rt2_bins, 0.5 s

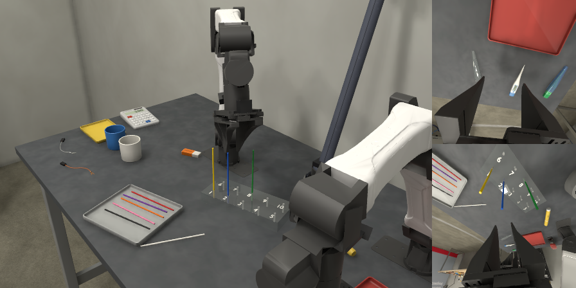R 225 -112 183, 20 28 -94, -93 36 -9, 28. L 399 296 109, -5 -1 -100, 5 100 -2, 75. Camera 822 521 655, -58 -67 -47, -75 66 -2

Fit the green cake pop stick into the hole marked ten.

0 77 136 126 163 133 112 161 128 128 128 128 128 128 0
